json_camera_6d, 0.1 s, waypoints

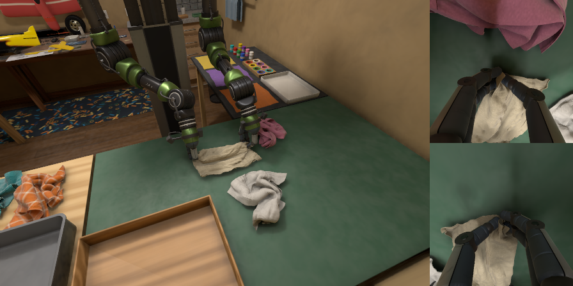R -85 56 782, 4 71 70, -32 -66 69, 0, tips 0 -9 146, 12 6 147, -12 8 147. L 140 4 821, 4 72 69, 50 59 -64, 0, tips 0 7 147, 12 -8 148, -12 -10 148. Base. Camera 600, -4 -71 -70
{"right": {"position": [-0.085, 0.056, 0.782], "rotation": [-0.948, 0.247, -0.202, -0.317, -0.655, 0.686], "gripper": 0.000, "thumb": [0.000, -0.009, 0.146], "index": [0.012, 0.006, 0.147], "middle": [-0.012, 0.008, 0.147]}, "left": {"position": [0.140, 0.004, 0.821], "rotation": [0.868, -0.369, 0.333, 0.495, 0.589, -0.639], "gripper": 0.000, "thumb": [0.000, 0.007, 0.147], "index": [0.012, -0.008, 0.148], "middle": [-0.012, -0.010, 0.148]}, "base": [0.000, 0.000, 0.000]}

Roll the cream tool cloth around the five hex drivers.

{"right": {"position": [-0.085, 0.057, 0.782], "rotation": [-0.943, 0.255, -0.212, -0.330, -0.654, 0.681], "gripper": 0.000, "thumb": [0.000, -0.005, 0.144], "index": [0.012, 0.001, 0.147], "middle": [-0.012, 0.002, 0.146]}, "left": {"position": [0.140, 0.005, 0.822], "rotation": [0.867, -0.370, 0.332, 0.496, 0.594, -0.633], "gripper": 0.000, "thumb": [0.000, 0.006, 0.145], "index": [0.012, -0.002, 0.146], "middle": [-0.012, -0.002, 0.147]}, "base": [0.000, 0.000, 0.000]}
